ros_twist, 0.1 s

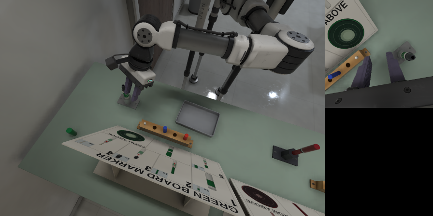R 770 -144 154, 39 -12 -91, -28 -96 0, 29. Camera 974 95 644, -39 -22 -89, -52 86 2

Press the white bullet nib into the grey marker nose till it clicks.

twist: {linear: {x: 0.067, y: 0.165, z: -0.119}, angular: {x: 0.00, y: 0.01, z: 0.47}}
gripper: {position: 0.020}
